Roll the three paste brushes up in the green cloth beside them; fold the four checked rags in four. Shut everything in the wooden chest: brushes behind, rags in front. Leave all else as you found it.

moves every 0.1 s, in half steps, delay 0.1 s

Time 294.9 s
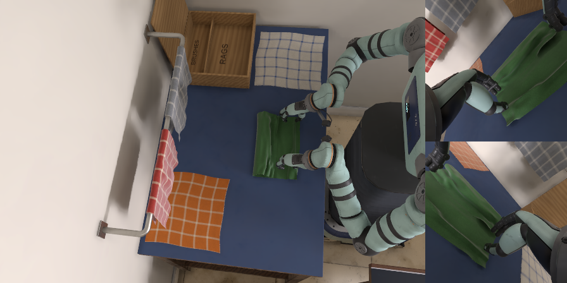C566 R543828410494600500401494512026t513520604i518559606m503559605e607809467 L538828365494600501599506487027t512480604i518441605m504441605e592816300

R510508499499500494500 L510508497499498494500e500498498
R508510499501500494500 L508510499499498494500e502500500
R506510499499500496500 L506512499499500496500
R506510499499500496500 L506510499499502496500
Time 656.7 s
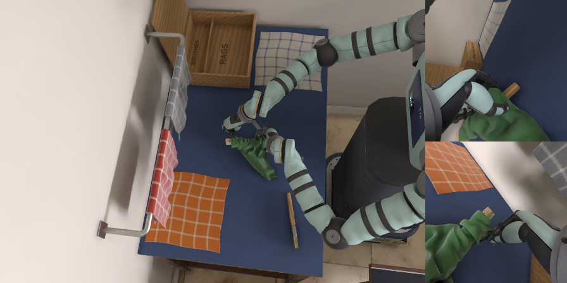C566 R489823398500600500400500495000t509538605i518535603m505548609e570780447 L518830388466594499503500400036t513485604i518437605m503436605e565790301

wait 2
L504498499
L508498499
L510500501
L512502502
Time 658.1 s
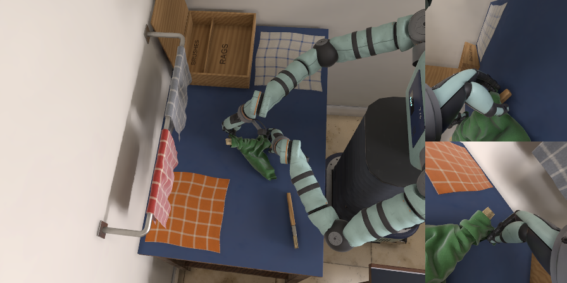C566 R489823398500600500400500495000t509538605i518535603m505548609e570780447 L522834388466594499503500400036t513485604i518436605m503436605e568793300

L504500499
hold
hold
hold
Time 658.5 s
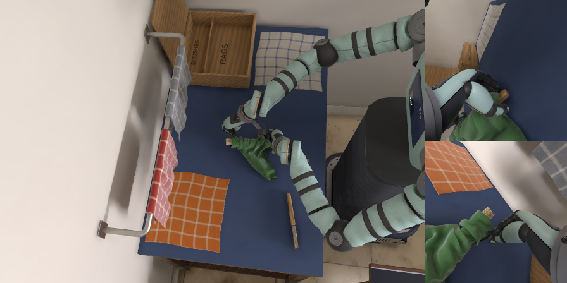C566 R489823398500600500400500495000t509538605i518535603m505548609e570779447 L523834388466594499503500400036t513485604i518436605m503436605e568793300

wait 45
L504498501500500498500
L506498501499500496500
L510498499501500492500e501502504
L512500498500500488500
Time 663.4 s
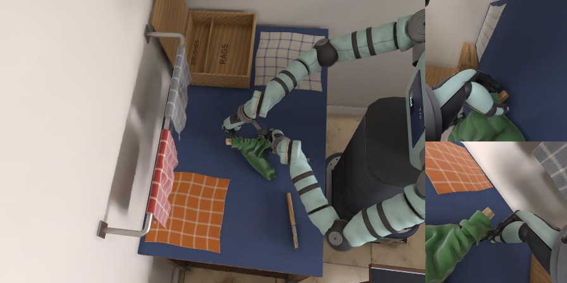C566 R489823398500600500400500495000t509538605i518535603m505548609e570779447 L524835388469595499503500400036t513485604i518436605m503436605e568793300

L514502500500500488500
L512500500500500488500
L510500499501500490500
L506500499499500494500
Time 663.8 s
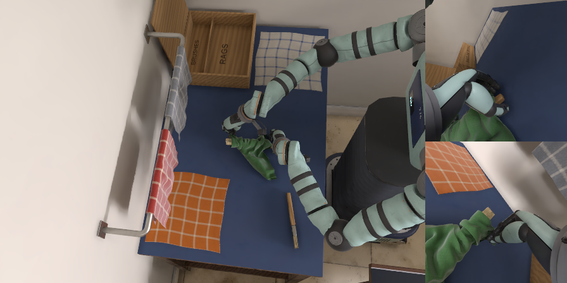C566 R489823398500600500400500495000t509538605i518535603m505548609e570779447 L526836388478598500503500400036t513485604i518436605m503436605e567793300

hold
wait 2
Lt500495500i500506500m500505500
hold
Lt500495500i500506500
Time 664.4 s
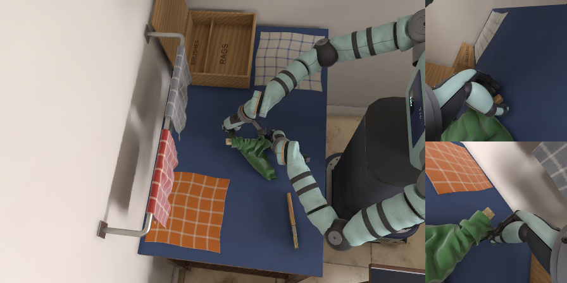C566 R489823398500600500400500495000t509538605i518535603m505548609e570779447 L526836388479598499503500400031t513483604i518439606m503439605e567793300

Lt500496500i500504500m500505500
Lt500497500
Lt500501500m500499500
Lt500496499i500504499m500501500
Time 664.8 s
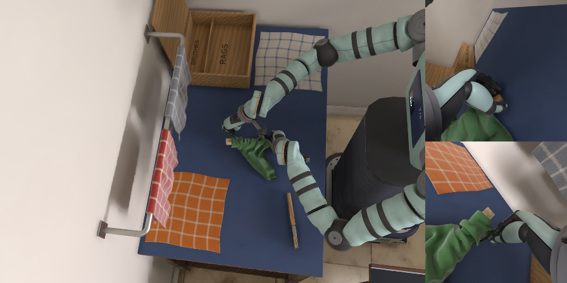C566 R489823398500600500400500495000t509538605i518535603m505548609e570779447 L526836388479598499503500400023t513479604i518445606m503443605e567793300

Lt500499500i500501500
Lt500498500i500502500m500501500
Lt500495499i500503499m500502499
Lt500500501i500499500m500501500
hold
Lt500502501
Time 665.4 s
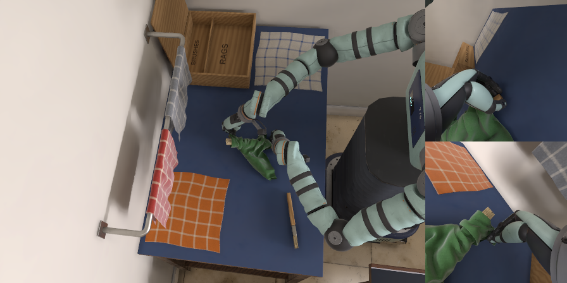C566 R489823398500600500400500495000t509538605i518535603m505548609e570779447 L526836388479598499503500400017t513475604i518447605m503445605e567793300

hold
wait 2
L500496500
L496496501
L492498499
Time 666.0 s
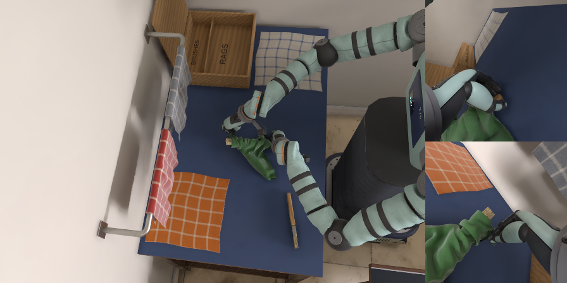C566 R489823398500600500400500495000t509538605i518535603m505548609e570779447 L526836388479598499503500400019t513476605i518445605m503445605e567792301

L490498499
L490496501
L492494501
L492494499501500504500
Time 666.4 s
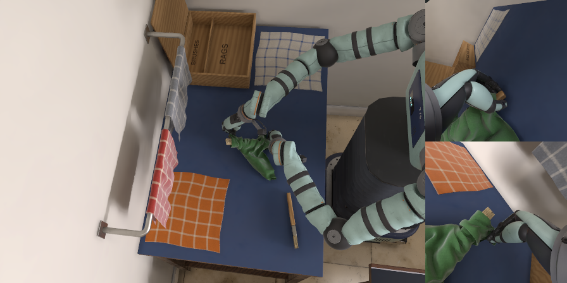C566 R489823398500600500400500495000t509538605i518535603m505548609e570779447 L523836388479598499503500400019t513476605i518445605m503445605e566792301

L492492499501500506500
L492492499499500508500
L494490501499500510500
L496490501499500510500
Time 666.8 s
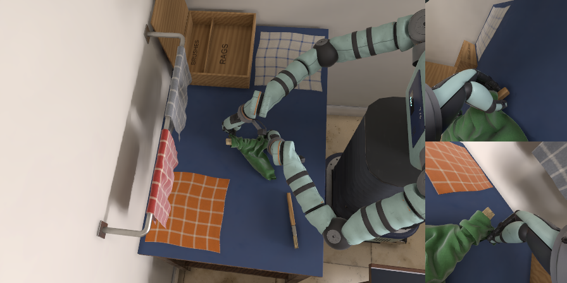C566 R489823398500600500400500495000t509538605i518535603m505548609e570779447 L521835388473596499503500400019t513476605i518445605m503445605e566792301

L498492500501500508500
L500494500501500506500
hold
hold
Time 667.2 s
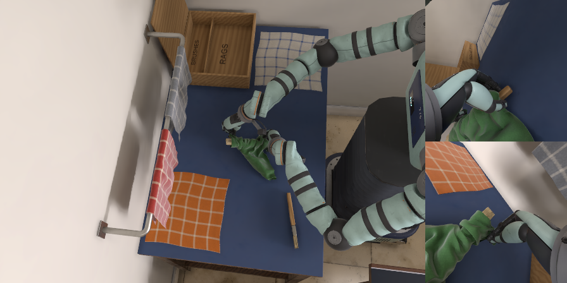C566 R489823398500600500400500495000t509538605i518535603m505548609e570779447 L520834388469595499503500400019t513476605i518445605m503445605e567792301

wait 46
Lt500499500i500501500
L504498501t500494500i500505500m500505500
L508498501
Lt500494500i500505500m500505500
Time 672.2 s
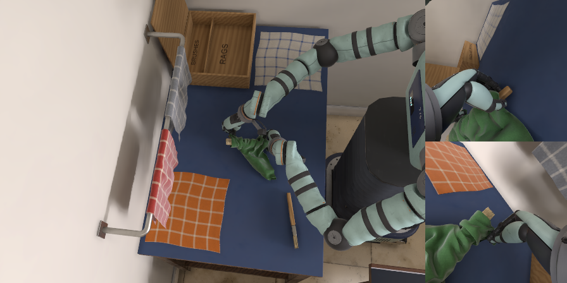C566 R489823398500600500400500495000t509538605i518535603m505548609e570779447 L521834388469595499503500400014t513474605i518448606m503447606e567792301

Lt500493500i500500499m500499500
Lt500495499i500502499m500501499
Lt501485495i499510497m500506498
Lt503475489i499518494m500511496
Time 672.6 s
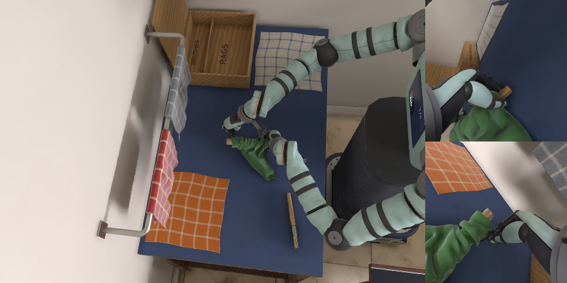C566 R489823398500600500400500495000t509538605i518535603m505548609e570779447 L521834388469595499503500400013t513473606i518448606m503447606e567792300

Lt504468484i499522491m501513495
hold
hold
hold
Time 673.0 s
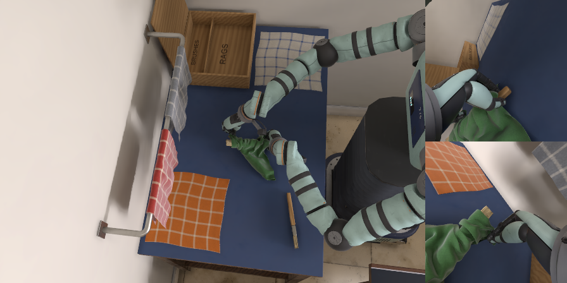C566 R489823398500600500400500495000t509538605i518535603m505548609e570779447 L521834388469595499503500400010t512471605i513449605m504449605e567792301

hold
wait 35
R502496500t507528487i497489494m499483492
R500496500t507532483i497487492m499482490 L504496499
R498494498i497486491 L506496501
